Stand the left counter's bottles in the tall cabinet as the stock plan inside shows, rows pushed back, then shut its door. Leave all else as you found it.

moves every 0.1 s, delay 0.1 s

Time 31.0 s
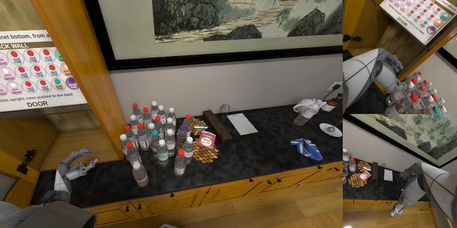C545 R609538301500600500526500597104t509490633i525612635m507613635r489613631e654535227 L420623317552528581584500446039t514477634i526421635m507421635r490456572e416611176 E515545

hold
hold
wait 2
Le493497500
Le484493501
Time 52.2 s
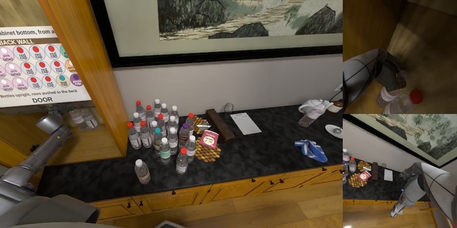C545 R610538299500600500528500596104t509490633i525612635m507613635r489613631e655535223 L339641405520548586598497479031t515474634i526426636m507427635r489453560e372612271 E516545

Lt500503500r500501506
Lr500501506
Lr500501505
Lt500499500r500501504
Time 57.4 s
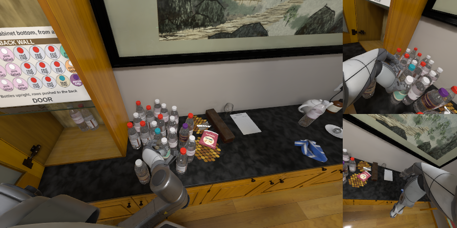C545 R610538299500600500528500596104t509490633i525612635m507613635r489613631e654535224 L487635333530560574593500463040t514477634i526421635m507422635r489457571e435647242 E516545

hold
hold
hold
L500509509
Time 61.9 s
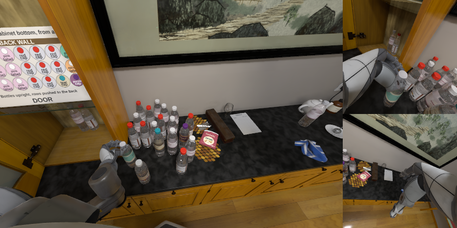C545 R610538299500600500528500596104t509490633i525612635m507613635r489613631e654535224 L436643339533560573591499459022t515471634i526432635m507434634r489453560e385625228 E516545

L454493511t501479494e473472498
L463494517t501479494e480480506
L471495524t501479494e485487515
L476496532501501501500t501479494m499508497e487491524
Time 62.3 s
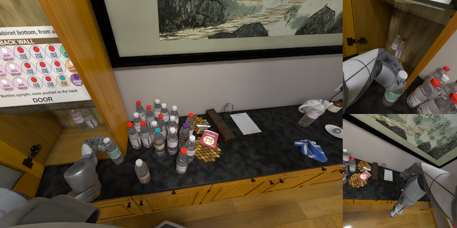C545 R610538299500600500528500596104t509490633i525612635m507613635r489613631e655535224 L417641344534560573591499459022t515472634i526432635m507434634r489453560e373612226 E516545

L479496540501503501500t500478494e487492532
L482497547501504500500t500478494e488492538
L485497551500506500500t500479493e489491542
L486496552500508500500t500479493e490489543
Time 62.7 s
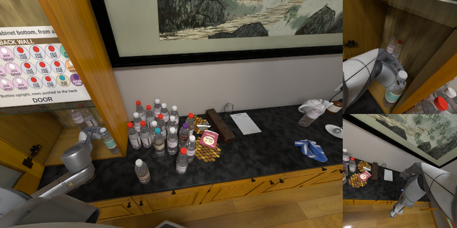C545 R610538299500600500528500596104t509490633i525612635m507613635r489613631e654535224 L408641361536559572589500455022t515471634i526432635m506434635r489453560e367608239 E516545

L487495552501508500500t500479493e491487543
L488494551501508500500t500479494
L491494550500508500500t500479494
L495495547500505500500t500479494e504494543
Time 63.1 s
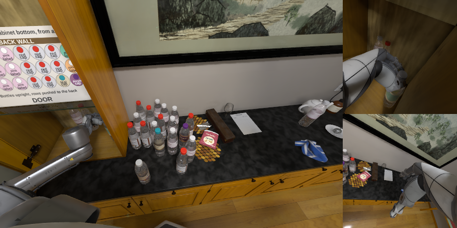C545 R610538299500600500528500596104t509490633i525612635m507613635r489613631e655535224 L403640384545559567583500444022t515471634i526432635m506434635r489453560e363603257 E516545

L499498542501503500500t500479494e508499539
L502500535t500479494
L504501527t500479494
L505501521t500479494
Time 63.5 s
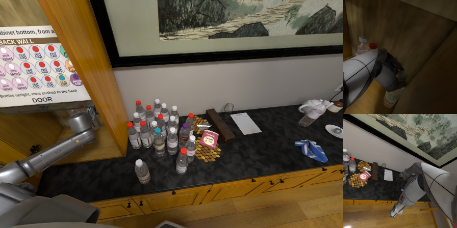C545 R610538299500600500528500596104t509490633i525612635m507613635r489613631e655535223 L402640403550558564579500439022t515472634i525432635m506434635r489453560e366602272 E516545

L504500516t500479494
L503500512t500479494m500508496
L502499510t500479494
L501499508t499479494
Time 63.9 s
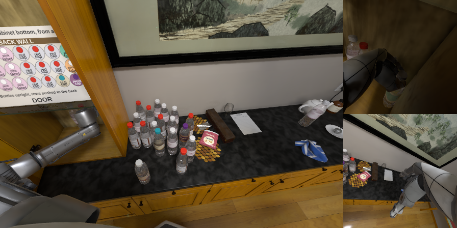C545 R610538299500600500528500596104t509490633i525612635m507613635r489613631e655535223 L403641411549558564579500439022t515472634i525432635m506434635r489453560e370604280 E516545

L501500505t499479494
L501502501t499479494e503500506
L501502499t499489497i499506498m500504498
Lt500499500i499500500m500500501
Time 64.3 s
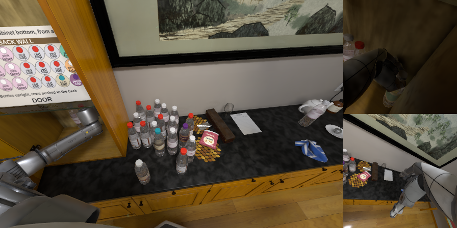C545 R610538299500600500528500596104t509490633i525612635m507613635r489613631e655535223 L403642414549558565580500439022t515472634i526432635m507434634r489453560e371605282 E516545

L500500498499500500500t500501500i500499500m500499500
hold
Lt500501500i500499500m500499500
Li500499500m500499500
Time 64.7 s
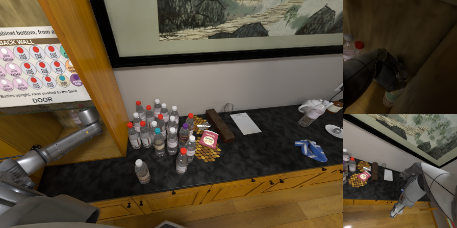C545 R610538299500600500528500596104t509490633i525612635m507613635r489613631e654535223 L403643414549559564580500439026t515474634i525430635m507433635r489453560e371605283 E516545

Lt499504500i500495500m500495500
Lt499506500i500492500m500490500r500502505
Lt499504500r500503507
Lt500501500m500494501r500502508
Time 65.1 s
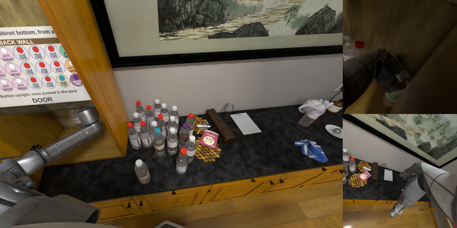C545 R610538299500600500528500596104t509490633i525612635m507613635r489613631e654535223 L403643414549559564580499439033t514477634i526426635m507428635r489454561e371605283 E516545

Lm500497501r500501506
hold
Lt500499500r500500502
Lr500500501
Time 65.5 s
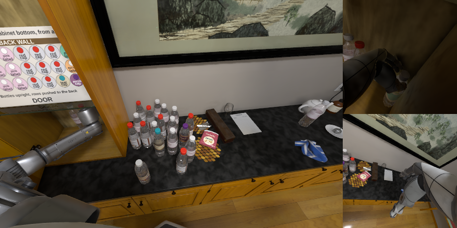C545 R610538299500600500528500596104t509490633i525612635m507613635r489613631e654535223 L403643414549559564580500439040t514478634i525421636m507421636r489456570e371605283 E516545

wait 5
L501498499
hold
hold
hold
L496497487
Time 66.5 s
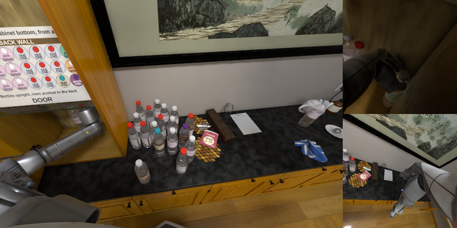C545 R610538299500600500528500596104t509490633i525612635m507613635r489613631e654535223 L404643414549559564580500439039t514477634i525421636m507421636r489456571e371605283 E516545

L492495474501499500500
L494496460501498500500e488500468
L500499451501497500500e490503461
L505502445501496500500e493507456
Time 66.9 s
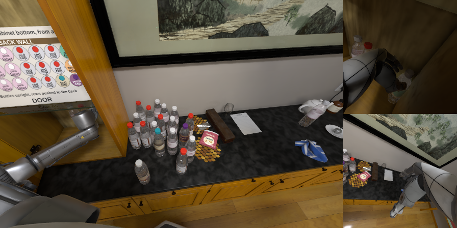C545 R610538299500600500528500596104t509490633i525612635m507613635r489613631e654535223 L402641404548559565581500441039t514477634i525421636m507421636r489456571e367604274 E516545

L509504444500496499500e497509454
L511505444500497499500e501510453
L511505444501497499500e504509453
L513505444501497499500e506509452
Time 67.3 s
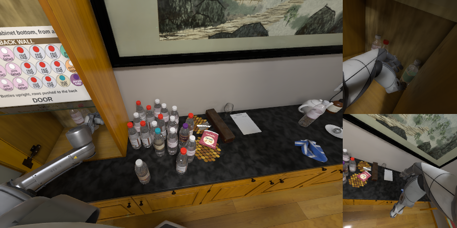C545 R610538299500600500528500596104t509490633i525612635m507613635r489613631e654535224 L404643381544558568584500446039t514477634i525421636m507421636r489456571e365607255 E516545

L515504445501497499500e515516449
L518503449501498500500e524521450
L522502454501498500500e524518457
L529502460e523515467
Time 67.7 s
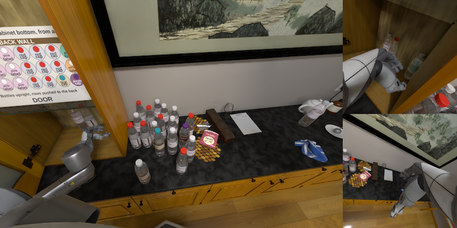C545 R610538299500600500528500596104t509490633i525612635m507613635r489613631e655535224 L410644359541557571586500449039t514477634i525421636m507421636r489456571e371613233 E516545

L536502465500499499500e524516474
L543500471500499499500e528520482
L547499475501499499500e531523489
L551498480e534526496
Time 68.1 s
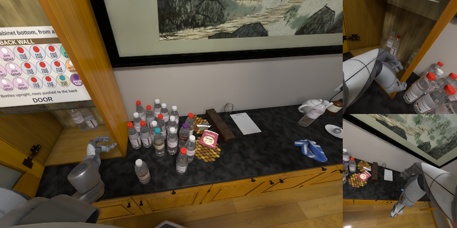C545 R610538299500600500528500596104t509490633i525612635m507613635r489613631e654535224 L425645344539557572588500452039t514477634i525421636m507421636r489456571e382620221 E516545

L554496484e538527501
L556494486e540526504
L556493487e542525505
L555492486e543523504
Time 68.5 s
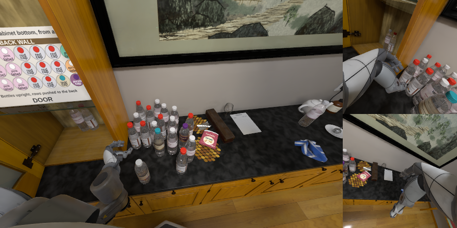C545 R610538299500600500528500596104t509490633i525612635m507613635r489613631e654535224 L447643336539556573588501453039t514477634i525421636m507421636r489456571e398631220 E516545

L555491485501502499500e543520503
L554491484501503499500e542516502
L553491484e537514507
L554491483500503499500e529512519
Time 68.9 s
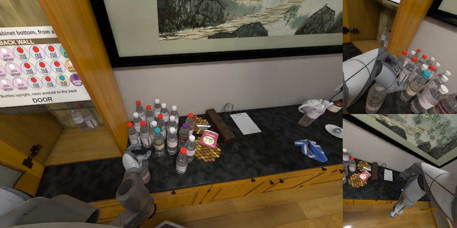C545 R610538299500600500528500596104t509490633i525612635m507613635r489613631e654535224 L470640330540556573588501452039t514477634i525421636m507421636r489456571e416640221 E516545

L553493483500503499500e522512529
L552493483501503499500e528511523
L551493483501503499500e537508510
L544493484500503499500e536505502
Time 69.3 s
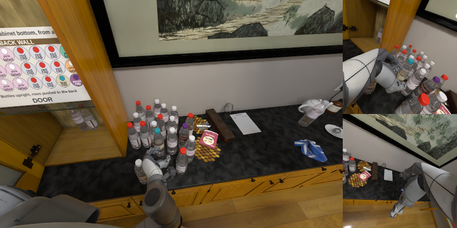C545 R610538299500600500528500596104t509490633i525612635m507613635r489613631e654535224 L493636323542555572586501450039t514477634i525421636m507421636r489456571e429645229 E516545

L533495487e527502500
L517497493500502499500
hold
L499499500
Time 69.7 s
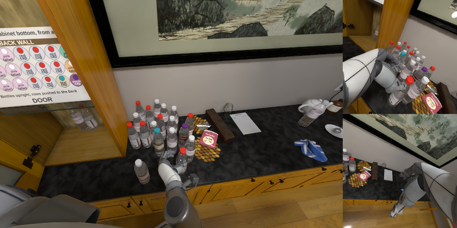C545 R610538299500600500528500596104t509490633i525612635m507613635r489613631e653535225 L507634318544554572585500448039t514477634i525421636m507421636r489456571e440646230 E516545

hold
hold
hold
L499500498
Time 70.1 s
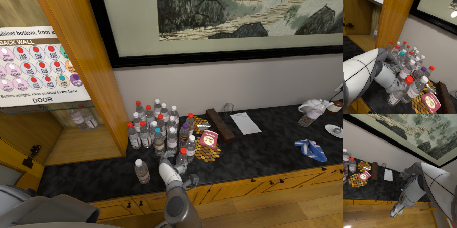C545 R610538299500600500528500596104t509490633i525612635m507613635r489613631e654535224 L508634318545554571585500447039t514477634i525421636m507421636r489456571e440646230 E516545

hold
hold
L498500500
hold
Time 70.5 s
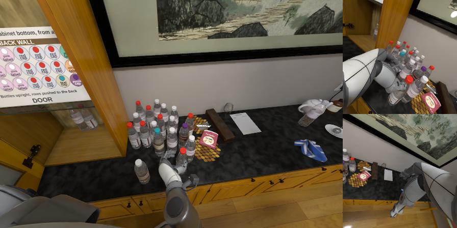C545 R610538299500600500528500596104t509490633i525612635m507613635r489613631e654535225 L508634318545554571585500447039t514477634i525421636m507421636r489456571e440646230 E516545

hold
L503507508
L508515518
L510520525
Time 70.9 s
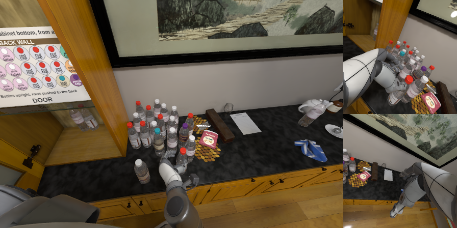C545 R610538299500600500528500596104t509490633i525612635m507613635r489613631e654535225 L508636319545554571585500447039t514477634i525421636m507421636r489456571e440646231 E516545

L510520525t500499500i500502500m500502500
L507516519t500497500e505503517
L504509512t501490498i500505499m500505498r500500498
L501504505t500499500i500501500m500501500r500500501
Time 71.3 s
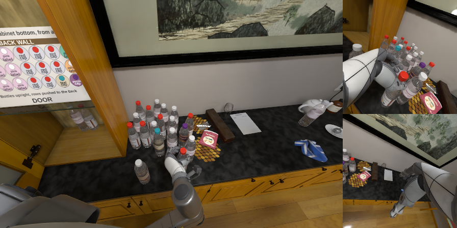C545 R610538299500600500528500596104t509490633i525612635m507613635r489613631e654535224 L513644329545554571585500447037t514476634i525423636m507423636r489456571e443647238 E516545

hold
hold
Lt500501501i500501500m500501500
Lt501496500i500505500m500505500
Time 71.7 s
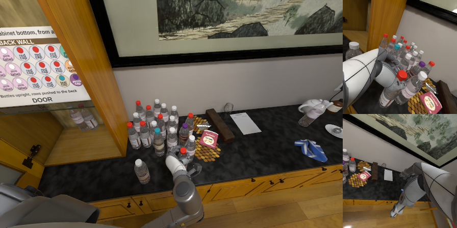C545 R610538299500600500528500596104t509490633i525612635m507613635r489613631e654535224 L514645331545554571585500447034t514475634i525424635m507424636r489456572e443647239 E516545

Lt501492500i500506500
Lt501495500i500505500m500505500
Lt500501500i500505500m500506500
Li500501500
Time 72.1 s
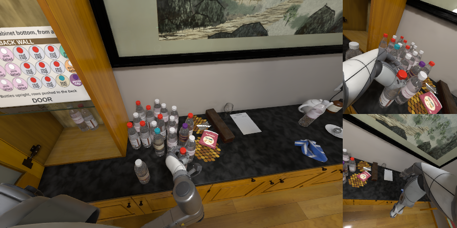C545 R610538299500600500528500596104t509490633i525612635m507613635r489613631e654535224 L514645331545554571585500447026t515471635i526429636m507429636r489456572e443647239 E516545

Lt501491498i499505499m500503499r500500499
Lt502480495i499507498m499504497r500500497
Lt503473492i499510497m499507496
L499497499t502476493i499511497m499509496r500500497
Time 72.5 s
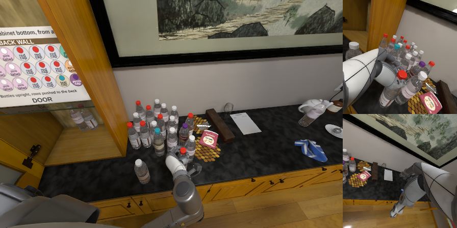C545 R610538299500600500528500596104t509490633i525612635m507613635r489613631e654535224 L514645331545554571585500447023t515470634i525430636m507431635r489456570e443647239 E516545

L498494499t502477493i498513496m500510496r500500497
L498491499500500500500t502478493r500500497
L498489499t502478493r500500497
L499492499t502477493r500500497
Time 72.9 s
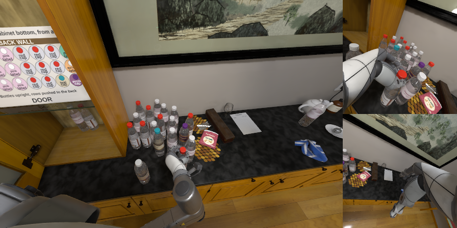C545 R610538299500600500528500596104t509490633i525612635m507613635r489613631e654535224 L513643331545555571585500447022t515469634i525430636m507431635r489456566e444647239 E516545

L499495498t502477493r500499497
Lt502477493r500499497
Lt502477493r500499497
Lt502477493
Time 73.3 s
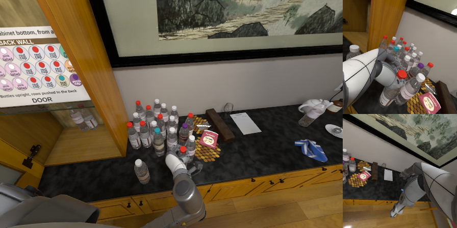C545 R610538299500600500528500596104t509490633i525612635m507613635r489613631e654535224 L513642331545555571585500447022t515469634i525430636m507431635r489455563e445647239 E516545

Lt502477493r500499498
L498498499t502477492
L497498500t502477492r499498499
Lt502477492
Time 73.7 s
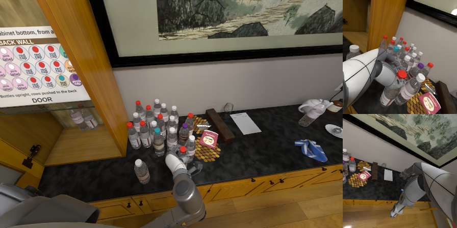C545 R610538299500600500528500596104t509490633i525612635m507613635r489613631e654535224 L513642331545555571585500447022t515469634i525430636m507431635r489454560e445647239 E516545

Lt501478493
Lt501478493
Lt501478493
L492498499t501478493
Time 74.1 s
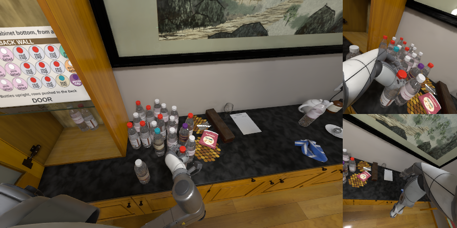C545 R610538299500600500528500596104t509490633i525612635m507613635r489613631e654535224 L513642331545555571585500447022t515469634i525430636m507431635r488453560e445647239 E516545

L479497501t501478493
L464497503500499500500t501478493e471499501
L451497504501498500500t501478493e454497512
L444497505501497499500t501478493e449494507
